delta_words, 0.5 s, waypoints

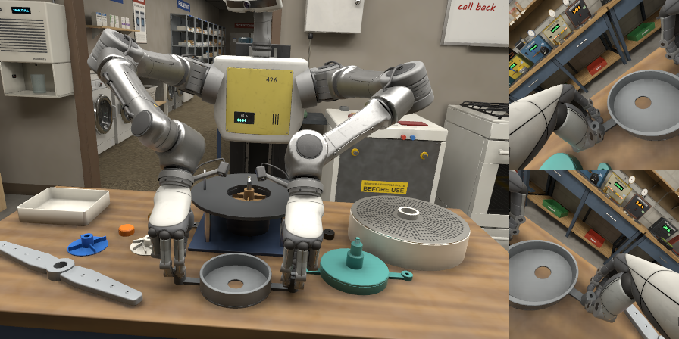R -127 393 609, 0 100 0, -6 0 -100, 12, tips 16 34 133, 25 64 134, 6 60 134, -11 47 60. L 84 398 596, 0 100 0, 6 0 100, 11, tips 16 -34 134, 28 -60 136, 6 -63 135, -11 -47 60. Base. Camera 1245, 1 31 95, 100 -4 0

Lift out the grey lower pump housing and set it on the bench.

R down 7 tipaway 0 open 2t500499500i500501500m500501500r500500500 L left 2 down 2 near 1 tipaway 0 open 2t500501500i500499500m500499500r500500500 B500500500
